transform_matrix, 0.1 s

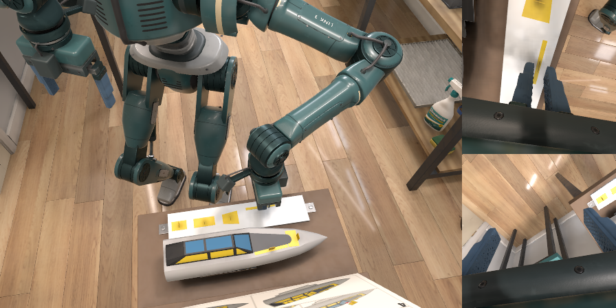R 352 11 282, 0 0 -100, 0 100 0, 110. L 347 370 39, 0 0 -100, -90 -43 0, 15. Base. Camera 716 417 743, -55 -17 -82, -29 96 -1
right matrix: -1.000 0.001 0.000 0.352 0.001 1.000 0.001 0.011 0.000 0.001 -1.000 0.282; gripper: 0.110
left matrix: 0.430 -0.903 -0.001 0.347 -0.903 -0.430 -0.004 0.370 0.003 0.003 -1.000 0.039; gripper: 0.015
base: 0.000 0.000 0.000

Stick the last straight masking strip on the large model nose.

left matrix: 0.430 -0.903 -0.001 0.347 -0.903 -0.430 -0.004 0.370 0.003 0.002 -1.000 0.033
